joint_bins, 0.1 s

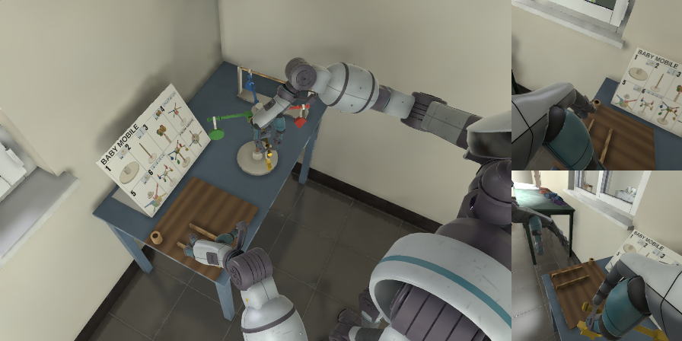R joints 57 37 -40 104 80 -77 -5, 622 -57 293, -29 18 -94, 54 84 0, 8, tips 22 39 153, 23 79 155, 9 55 84. L joints 3 29 -1 135 13 -73 90, 547 262 222, 43 -54 -72, -63 -75 19, 119, tips 21 14 152, 30 -130 154, 6 -130 154. Torso joints 528. Base. Camera 172 507 1251, 36 -41 -84, -73 -68 2

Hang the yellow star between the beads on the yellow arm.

128 128 128 128 128 128 128 27 127 124 128 127 131 128 128 128 128 128 128 128 128 128 128 128 255 128 128 128 128 128 128 128 128 128 128 128 128 128
